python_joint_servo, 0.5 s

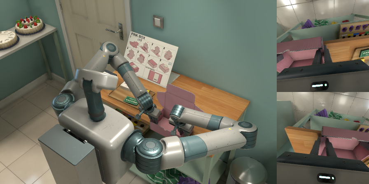R joints 82 38 -103 129 53 -82 97, 530 -142 42, 35 1 -94, 0 100 1, 23. L joints 98 18 -124 123 57 -67 116, 528 61 26, 34 0 -94, 0 100 0, 9. Torso joints 710. Base. Camera -467 -660 1301, 59 49 -64, 61 -79 -5
right.servo_j([1.437, 0.658, -1.794, 2.250, 0.932, -1.424, 1.686])
right.gripper.move(0.023)
left.servo_j([1.714, 0.312, -2.167, 2.149, 1.003, -1.164, 2.021])
left.gripper.move(0.009)
torso.move(0.710)
base.move(0.000, 0.000, 0.000)

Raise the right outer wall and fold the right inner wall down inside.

right.servo_j([1.452, 0.672, -1.797, 2.254, 0.952, -1.430, 1.670])
right.gripper.move(0.014)
left.servo_j([1.714, 0.313, -2.167, 2.148, 1.003, -1.162, 2.021])
left.gripper.move(0.000)
